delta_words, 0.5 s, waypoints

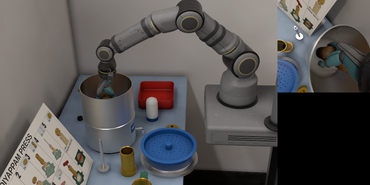R -131 841 1281, 54 84 -9, -83 54 14, 70, tips 12 31 105, 20 112 91, 4 115 97. Base. Camera 1780, -3 53 85, 100 5 0

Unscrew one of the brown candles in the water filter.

R left 24 near 23 cw 73 close 1t501501499i500501500m500500500 B500500500
